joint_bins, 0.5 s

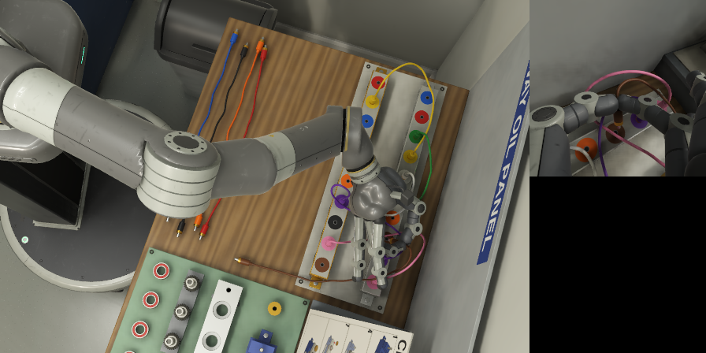R joints 29 73 43 88 74 -80 52, 802 -166 81, 55 -62 -55, -68 -72 14, 0, tips 0 -11 158, 30 94 177, 0 8 163, -30 107 171. Torso joints 871. Base. Camera 543 -364 1408, -2 23 -97, 99 10 0

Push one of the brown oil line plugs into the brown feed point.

125 135 122 130 111 121 140 0 128 128 128 128 128 128 128 128 128 128 128 128 128 128 128 128
